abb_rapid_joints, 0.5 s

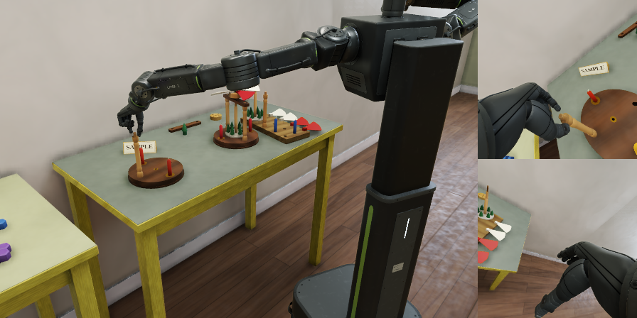R joints 163 75 -135 144 86 -81 71, 371 -250 1261, 0 0 -100, 99 -10 0, 81, tips 13 -10 103, 18 89 104, 3 90 105, -11 90 102, -24 88 86. L joints 115 104 -125 57 106 -41 -23, 306 775 1041, 3 1 -100, -87 -50 -3, 15, tips 13 -20 104, 13 -59 105, 5 -36 62, -8 -34 55, -18 -33 50. Torso joints 855. Base. Camera -931 929 1521, 83 -35 -44, -39 -92 0
T_ROB_R: MoveAbsJ [163.2,75.1,-134.8,144.1,86.1,-80.6,70.7], vmax, fine, tool0;
T_ROB_R: g_MoveTo 80.6;
T_ROB_R: Set_thumb [12.5,-10.4,103.3];
T_ROB_R: Set_index [17.7,89.0,104.3];
T_ROB_R: Set_middle [3.3,89.6,105.3];
T_ROB_R: Set_ring [-10.5,89.9,102.2];
T_ROB_R: Set_little [-23.7,87.8,85.8];
T_ROB_L: MoveAbsJ [114.9,104.3,-125.0,57.4,106.0,-41.1,-23.5], vmax, fine, tool0;
T_ROB_L: g_MoveTo 15.2;
T_ROB_L: Set_thumb [12.7,-19.9,104.4];
T_ROB_L: Set_index [12.7,-59.1,105.4];
T_ROB_L: Set_middle [5.3,-36.3,61.6];
T_ROB_L: Set_ring [-8.3,-34.0,55.3];
T_ROB_L: Set_little [-17.7,-33.1,49.8];
Set_torso [854.9];
Set_base [0.0,0.0,0.0];

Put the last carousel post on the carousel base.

T_ROB_L: MoveAbsJ [106.1,111.2,-109.2,81.6,89.5,-46.8,-6.5], vmax, fine, tool0;
T_ROB_L: g_MoveTo 15.7;
T_ROB_L: Set_thumb [12.9,-19.3,104.4];
T_ROB_L: Set_index [12.6,-59.4,105.4];
T_ROB_L: Set_middle [4.8,-36.4,61.5];
T_ROB_L: Set_ring [-8.9,-33.8,55.0];
T_ROB_L: Set_little [-17.5,-33.0,49.7];
